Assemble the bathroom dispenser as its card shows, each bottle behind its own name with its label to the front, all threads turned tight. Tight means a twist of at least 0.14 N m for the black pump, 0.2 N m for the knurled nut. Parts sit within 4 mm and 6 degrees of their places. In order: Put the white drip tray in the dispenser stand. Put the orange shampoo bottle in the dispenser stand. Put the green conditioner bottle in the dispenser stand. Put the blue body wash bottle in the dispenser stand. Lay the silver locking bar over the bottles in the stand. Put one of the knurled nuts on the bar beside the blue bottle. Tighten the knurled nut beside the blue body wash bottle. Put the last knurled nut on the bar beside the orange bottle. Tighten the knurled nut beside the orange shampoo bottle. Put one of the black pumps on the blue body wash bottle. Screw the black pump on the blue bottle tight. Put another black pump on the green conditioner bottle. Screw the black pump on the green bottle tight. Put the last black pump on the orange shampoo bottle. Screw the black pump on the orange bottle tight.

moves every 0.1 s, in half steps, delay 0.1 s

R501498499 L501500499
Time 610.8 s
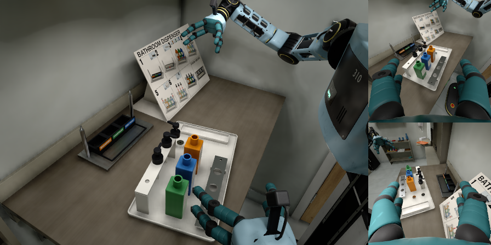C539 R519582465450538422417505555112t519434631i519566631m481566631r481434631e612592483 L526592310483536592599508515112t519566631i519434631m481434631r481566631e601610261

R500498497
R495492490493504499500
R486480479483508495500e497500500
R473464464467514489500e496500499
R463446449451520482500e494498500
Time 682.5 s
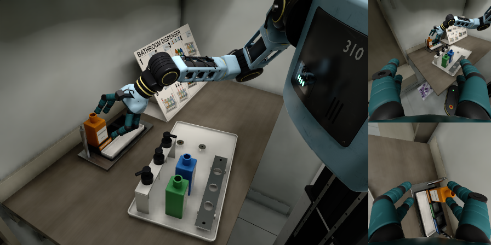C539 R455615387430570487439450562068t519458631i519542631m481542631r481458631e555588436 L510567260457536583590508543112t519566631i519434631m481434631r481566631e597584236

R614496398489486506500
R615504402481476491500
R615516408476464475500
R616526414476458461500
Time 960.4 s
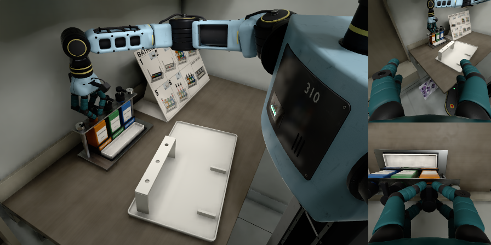C539 R433621406502600498454499411008t519487630i519511630m481508629r481491630e504565433 L501582257457536583590508543112t519566631i519434631m481434631r481566631e588599233

hold
R501498501i501481490m501489495r501512494
R501498501i501481490m501489495r501512494
Ri501481490m501489495r501512494
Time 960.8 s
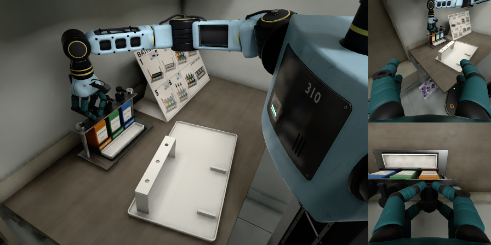C539 R433621405501600498454499411008t519487630i519511630m481508629r481491630e504565433 L501582257457536583590508543112t519566631i519434631m481434631r481566631e588599233

Ri501481490m501489495r501512495
Ri501481490m501489495r501512495
Ri501481490m501489495r501512495
R503500500500514500500i501481490m501489495r501512494
R503500500503556503500i501481490m501489495r501512494
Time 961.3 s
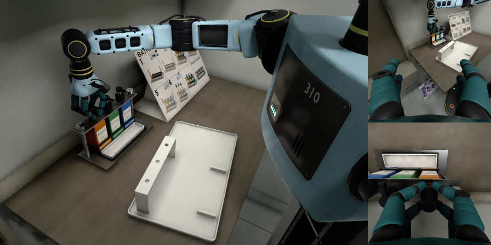C539 R433621406502600498454499411008t519487630i519511630m481508629r481491630e504565433 L501582257457536583590508543112t519566631i519434631m481434631r481566631e588599233

R503500500506602503500i501481490m501490496r501512495
R503500500504632501500i501481490m501490496r501512495
R501500501501644501500t499512495i501481490m501489495r501512495
R500500500501648501500i501481490m501489495r501512495e500506497
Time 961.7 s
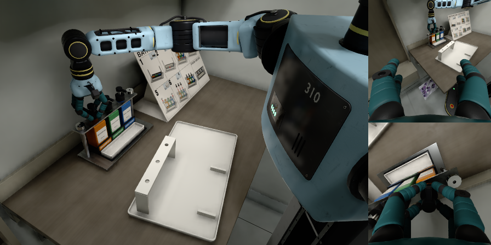C539 R433621406501600500415500448008t519487630i519511630m481508630r481491630e504566433 L501582257457536583590508543112t519566631i519434631m481434631r481566631e588599233

R503500500501650501500i501481490m501489495r501512495
R503500500501652501500i501481490m501489495r501512494
R503500500500652500500i501481490m501489495r501512494
R501500501500652500500i501481490m501489495r501512494
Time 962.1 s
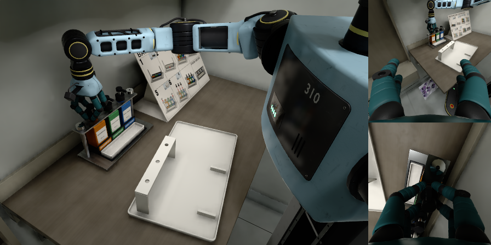C539 R433622406500600500404500529008t519487630i519511630m481508630r481491630e505568433 L501582257457536583590508543112t519566631i519434631m481434631r481566631e588599233

R501500501501652501500i501481490m502489495r502512495e501508496
R501500501501652501500i501481490m502489495r502511495
R503500500501636501500t499508497i501487494m501493497r501508497
R503502500500594500500t500502499i500497499m500498499r500502499
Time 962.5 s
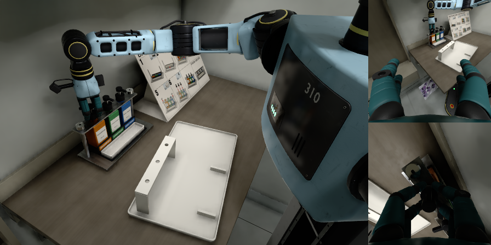C539 R433622406500600500459500591008t519487630i519511630m481508630r481491630e505569432 L501582257457536583590508543112t519566631i519434631m481434631r481566631e588599233

R503500500500550500500t500498500i500501500m500502500r500499500
Rt500497500i500503500m500503500r500497500
hold
hold
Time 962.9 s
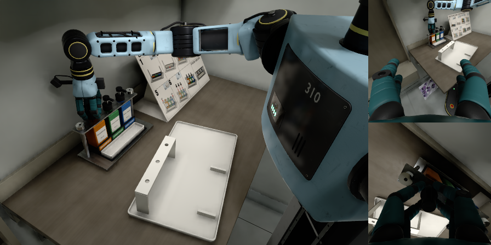C539 R433622406501600500489500599013t519484630i519514630m481511630r481489630e505570432 L501582257457536583590508543112t519566631i519434631m481434631r481566631e588599233

hold
R500500500r500498500
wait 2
R500486500t500498500i500501500m500502500r500496501
R501470501t499494500i500506500m500508500r500489501
R503444500t499492501m500508501r500487502
R503426500500498500500t500497501i500505501m500507501r500490501
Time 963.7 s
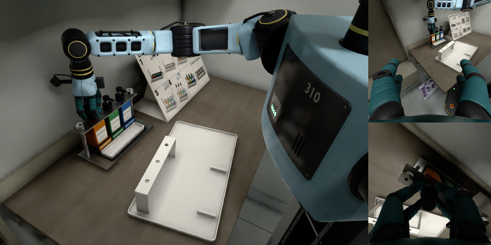C539 R433620406500600500489500599019t519481630i519517630m481514630r481484630e505570432 L501582257457536583590508543112t519566631i519434631m481434631r481566631e588599233

R503432500500484500500r500497501
R503448500500462500500r500501500e494474503
R503472500500424500500e496476504
R501486501500390500500m500501500r500502500e497484503
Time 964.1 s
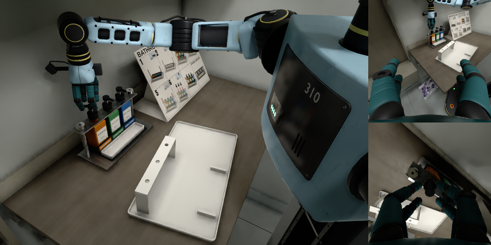C539 R433610405500600500481500598027t519478631i519521631m481520631r481477631e504566432 L501582257457536583590508543112t519566631i519434631m481434631r481566631e588599233

R501494501500366500500e500490503
R501498501499354499500
R503498500499350499500
R503498500500350500500
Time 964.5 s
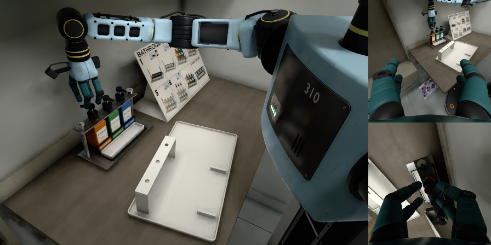C539 R433608405500600500424500565027t519478631i519522631m481521631r481478631e504564433 L501582257457536583590508543112t519566631i519434631m481434631r481566631e588599233

R503498500500350500500
R501500501500350500500
R501500501500350500500e500488503
R501500501500350500500
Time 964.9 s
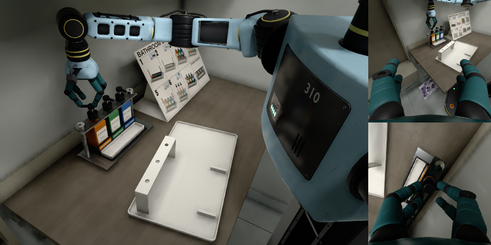C539 R433608405500600500401500486027t519478631i519522631m481521631r481478631e504563433 L501582257457536583590508543112t519566631i519434631m481434631r481566631e588599233

R503498500500350500500
R504498501500350500500
R503498500501350499500
R501500501501356499500
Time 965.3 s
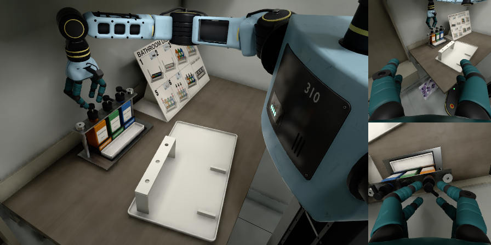C539 R433608405499600500445500416027t519478631i519522631m481521631r481478631e504561434 L501582257457536583590508543112t519566631i519434631m481434631r481566631e588599233

R501500501501396499500
R503498500500442500500
R503498500
hold
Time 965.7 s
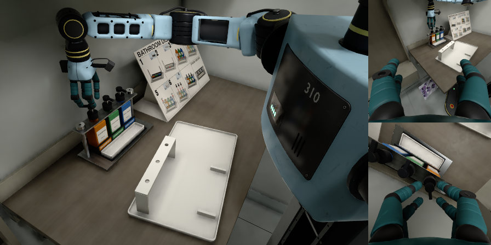C539 R433608406500600500507500400027t519478631i519522631m481521631r481478631e504561434 L501582257457536583590508543112t519566631i519434631m481434631r481566631e588599233

hold
hold
R503516500500498500500
R504534501
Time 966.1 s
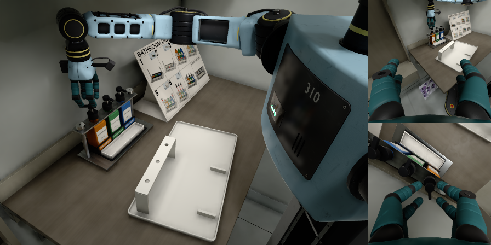C539 R433608406500600500510500400027t519478631i519522631m481521631r481478631e504561434 L501582257457536583590508543112t519566631i519434631m481434631r481566631e588599233

R504552501e503512500
R504562501500498500500i500499500r500501500
R503558500t500504499i500493498m500494499r500507498
R503546500t500505500i500495500m500496500r500505500
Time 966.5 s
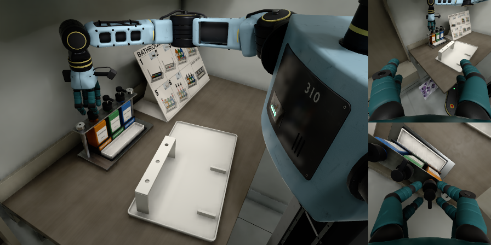C539 R433617406500600500511500401026t519479631i519521631m481521631r481479631e504563434 L501582257457536583590508543112t519566631i519434631m481434631r481566631e588599233

R503528500i500495500m500496500r500505500
Rt500504501i500496501m500497501r500504501
Rt500505500i500496500m500496500r500504500
Rt500505500i500495500m500496500r500505500
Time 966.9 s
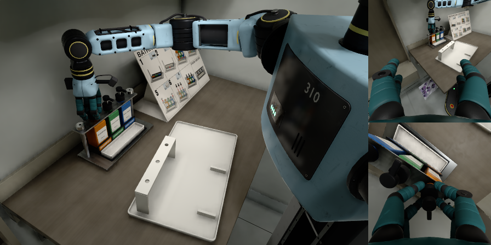C539 R433621405500600500511500401015t519484631i519515631m481516631r481485631e505565434 L501582257457536583590508543112t519566631i519434631m481434631r481566631e588599233

Rt500501500i500499500m500495500r500505500
Rm500496500r500501500
Rt500502499i500497499m500499500r500502499
Rt500508497i500489496m500493497r500509496
Rt500512495i500482492m500486493r500517492
R501500501500508500500t500514494i500479490m500482491r500520490
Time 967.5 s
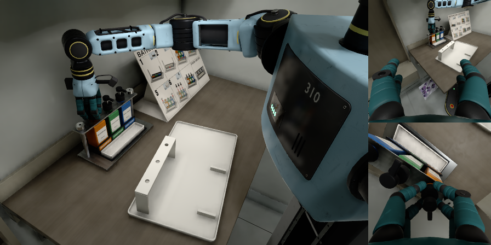C539 R433621406500600500511500401010t519487631i519513631m481512631r481489631e505565434 L501582257457536583590508543112t519566631i519434631m481434631r481566631e588599233

R501500501500544500500r500518491
R503500500500586500500t499512495m500485493r500516492
R503500500500618500500r500515493
R503500500500632500500
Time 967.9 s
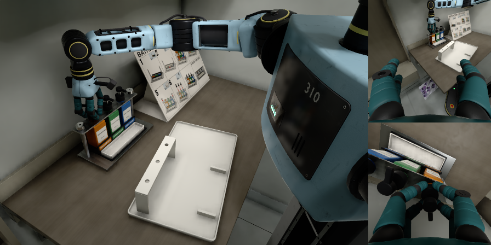C539 R433622406500600500483500401007t520489630i519513631m481510629r481491630e504565433 L501582257457536583590508543112t519566631i519434631m481434631r481566631e588599233

R503500500499638501500e500504500
R503500500501640501500
R503500500501640501500
R501500501500640500500
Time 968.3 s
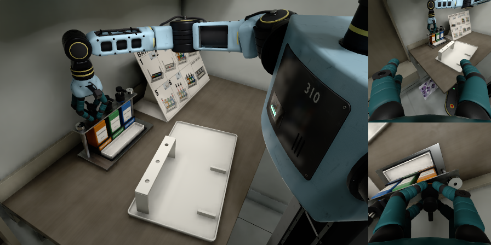C539 R433622406500600500419500442007t519489630i519513631m481510630r481491630e505566433 L501582257457536583590508543112t519566631i519434631m481434631r481566631e588599233

R501500501499640501500
R501500501501640501500
R503500500501640501500e500504497
R503500500501640501500
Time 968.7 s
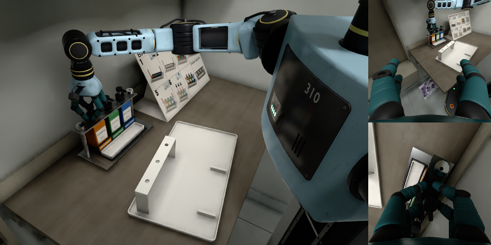C539 R433622406500600500401500516007t519489630i519513631m481510629r481491630e505568433 L501582257457536583590508543112t519566631i519434631m481434631r481566631e588599233

R503500500501640501500
R501500501500640500500
R501500501500640500500
R501500501501632501500t499509496i500485493m500490495r500511495
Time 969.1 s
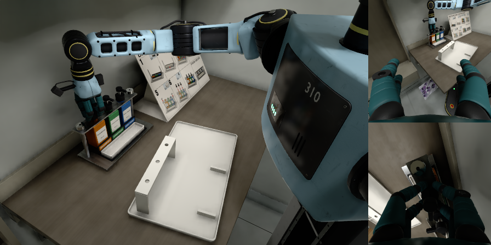C539 R433622406500600500442500582007t519489630i519513631m481510629r481491630e505569432 L501582257457536583590508543112t519566631i519434631m481434631r481566631e588599233

R503500500501596501500t500503499i500495498m500496499r500504499
Rt500499500i500501500m500501500r500499500
Rt500497500i500503500m500503500r500497500
Rt500497500i500503500m500503500r500497500
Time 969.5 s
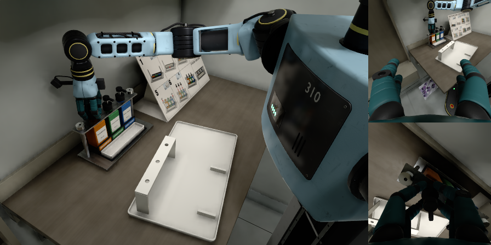C539 R433622406500600500489500599011t520487631i519514631m481512630r481490630e505571432 L501582257457536583590508543112t519566631i519434631m481434631r481566631e588599233

hold
Rt500498500i500502500m500502500r500498500
Rt500499500
hold
Ri500499500
Ri500499500
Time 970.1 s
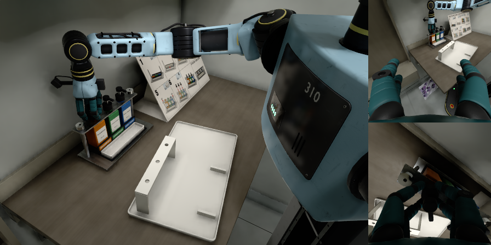C539 R433622406500600500490500600016t520484631i519517631m481515630r481487630e505571432 L501582257457536583590508543112t519566631i519434631m481434631r481566631e588599233

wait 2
R501486501t499495500i500504500m500505500r500494500
R501468501m500506501r500493501e496484504
R503442500i500504500m500506501r500493501e495474506
R503426500500498500500
R503430500500484500500t500499500
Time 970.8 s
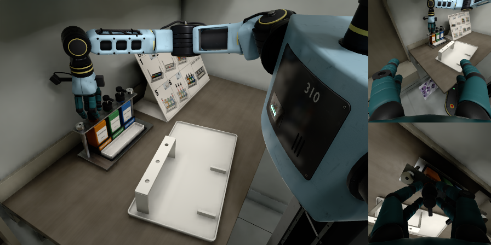C539 R433618406500600500491500600024t519480631i519520631m481519631r481481631e505569432 L501582257457536583590508543112t519566631i519434631m481434631r481566631e588599233

R501448501500464500500
R501472501499426499500
R501486501499392499500
R503496500499368499500
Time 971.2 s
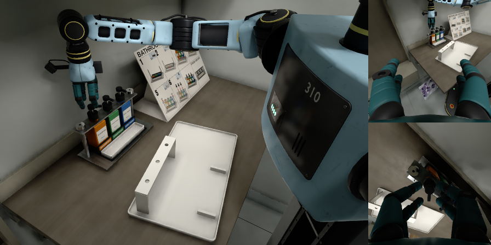C539 R433609406500600500473500596026t519479631i519521631m481521631r481479631e504565433 L501582257457536583590508543112t519566631i519434631m481434631r481566631e588599233

R503498500500358500500
R503498500500354500500
R501498501500352500500e499484504
R501500501500352500500
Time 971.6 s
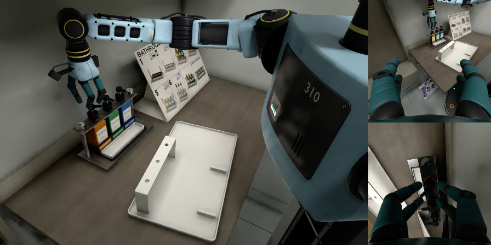C539 R433608406500600500414500550026t519479631i519521631m481521631r481479631e504564433 L501582257457536583590508543112t519566631i519434631m481434631r481566631e588599233

R501500501499352499500
R503500500499352499500
R503498500499352499500
R504498501500352500500
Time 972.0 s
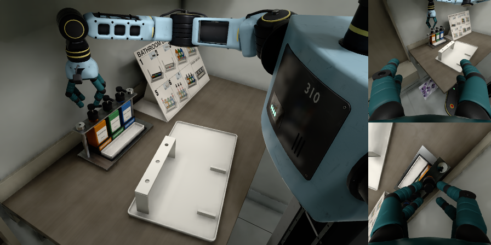C539 R433608406500600500405500469026t519479631i519521631m481521631r481479631e504563434 L501582257457536583590508543112t519566631i519434631m481434631r481566631e588599233

R503498503500352500500
R501498501500354500500
R503498500500354500500e497490500
R503500500500352500500
